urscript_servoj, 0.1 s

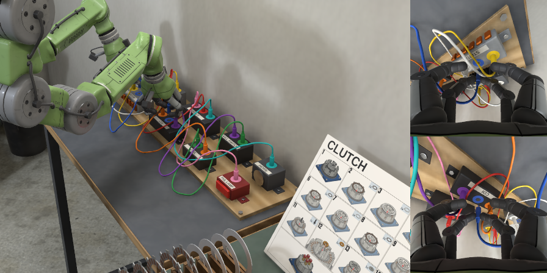R joints -29 -11 55 58 31 -94 -71, 526 70 88, 32 25 -91, -62 78 -1, 36, tips 18 -26 131, 18 26 130, -18 9 143, -18 -12 145. L joints 23 -13 52 64 58 -113 -111, 530 293 87, 31 -26 -91, 61 79 -2, 36, tips 18 26 131, 18 -26 130, -18 -11 145, -18 11 144. Torso joints 784. Base. Camera -161 -1246 904, 45 72 -52, 85 -53 1
servoj([-0.5134, -0.1879, 0.9609, 1.0103, 0.5483, -1.6384, -1.2422]) # right
rq_move(181) # right
set_thumb([0.018, -0.026, 0.131]) # right
set_index([0.018, 0.026, 0.130]) # right
set_middle([-0.018, 0.009, 0.143]) # right
set_ring([-0.018, -0.012, 0.145]) # right
servoj([0.4091, -0.2240, 0.9131, 1.1245, 1.0182, -1.9682, -1.9341]) # left
rq_move(182) # left
set_thumb([0.018, 0.026, 0.131]) # left
set_index([0.018, -0.026, 0.130]) # left
set_middle([-0.018, -0.011, 0.145]) # left
set_ring([-0.018, 0.011, 0.144]) # left
set_torso([0.784])
set_base([0.000, 0.000, 0.0000])

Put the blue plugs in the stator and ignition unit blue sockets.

servoj([-0.5157, -0.1894, 0.9570, 1.0123, 0.5415, -1.6329, -1.2481]) # right
set_thumb([0.018, -0.026, 0.130]) # right
set_index([0.018, 0.026, 0.131]) # right
set_middle([-0.018, -0.007, 0.135]) # right
set_ring([-0.018, 0.005, 0.137]) # right
servoj([0.4099, -0.2288, 0.9095, 1.1301, 1.0140, -1.9583, -1.9376]) # left
rq_move(181) # left
set_middle([-0.018, 0.001, 0.140]) # left
set_ring([-0.018, -0.001, 0.138]) # left
set_base([0.000, 0.000, -0.0003])
